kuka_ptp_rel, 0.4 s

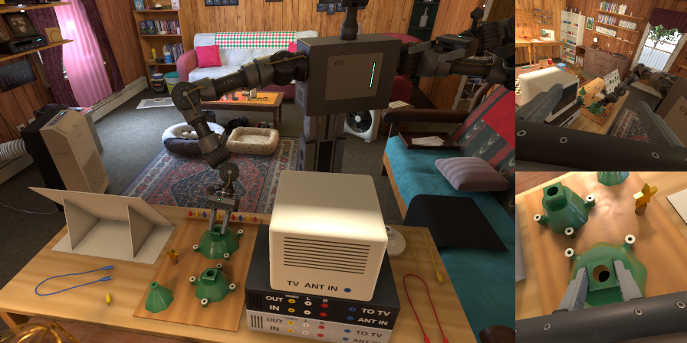R joints 44 82 -101 111 1 -47 -65, 397 -578 838, 55 -32 -77, -50 -86 1, 40. L joints 78 54 -35 138 -41 15 -65, 381 98 1391, 12 -98 -14, -99 -12 0, 110. Torso joints 815. Camera 1217 -547 1600, -83 13 -54, 17 98 -3

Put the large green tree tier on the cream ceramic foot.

R: PTP_REL {A1 2.55, A2 4.31, A3 2.63, A4 7.57, A5 -5.16, A6 -0.24, A7 -1.82}
R: GRIP(27.7)
L: PTP_REL {A1 -0.14, A2 0.27, A3 0.16, A4 0.14, A5 0.16, A6 0.13, A7 0.05}
